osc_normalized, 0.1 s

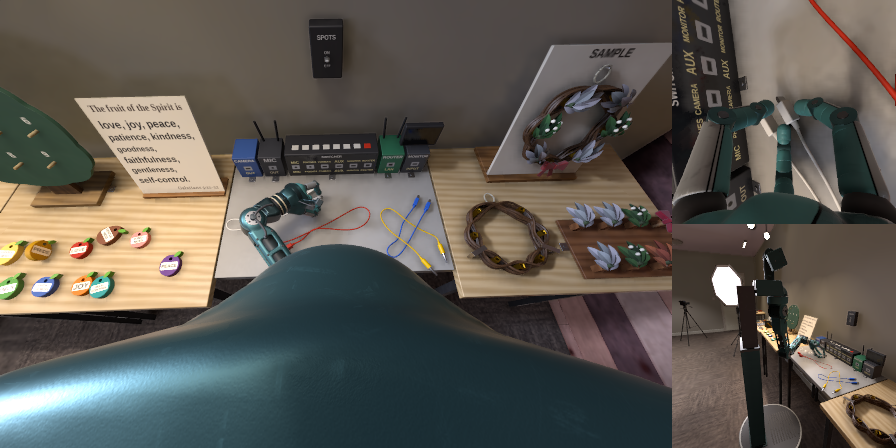R 505 84 25, 50 -44 -74, -56 49 -67, 29, tips 0 -22 152, 20 12 153, -20 12 153. Base. Head 1 64. Camera 92 2 687, 44 1 -90, 2 -100 0

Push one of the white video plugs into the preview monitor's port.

[0.000, -0.001, -0.003, 0.000, 0.000, 0.000, 0.74, 0.000, 0.009, 0.000, 0.000, 0.000, 0.000, 0.000, 0.000, 0.000, 0.000, 0.000, 0.000, 0.000, 0.000]
